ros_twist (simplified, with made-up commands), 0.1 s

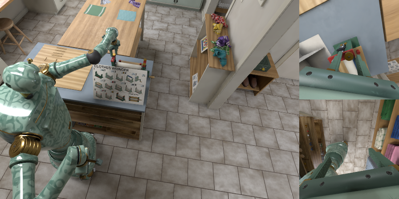R 341 -331 273, 0 0 -100, 0 -100 0, 110. L 475 576 206, -2 1 -100, 75 66 -1, 40. Base. Camera 561 -538 1219, 14 53 -84, 99 -12 9

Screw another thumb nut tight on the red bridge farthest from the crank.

right_twist: {linear: {x: 0.000, y: 0.000, z: 0.000}, angular: {x: 0.00, y: 0.00, z: 0.00}}
right_gripper: {position: 0.110}
left_twist: {linear: {x: 0.000, y: 0.000, z: 0.000}, angular: {x: 0.00, y: -0.02, z: 0.19}}
left_gripper: {position: 0.040}
cmd_vel: {linear: {x: 0.000, y: 0.000}, angular: {z: 0.00}}
